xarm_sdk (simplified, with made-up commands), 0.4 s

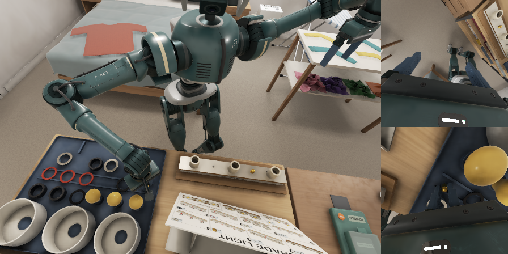R 351 -404 27, 0 0 -100, 20 -98 0, 18. L 350 332 401, 0 0 -100, 0 -100 0, 110. Base. Camera 609 -397 736, -50 31 -81, 45 89 7
right.set_servo_cartesian([350.5, -404.0, 27.4, 179.9, 0.1, 11.4])
right.set_gripper_position(135)
left.set_servo_cartesian([350.5, 331.6, 401.2, 180.0, 0.0, 0.1])
left.set_gripper_position(850)
base.move(0.0, 0.0, 0.0)

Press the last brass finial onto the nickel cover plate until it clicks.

right.set_servo_cartesian([350.5, -404.1, 31.9, 179.9, 0.1, 11.4])
right.set_gripper_position(55)
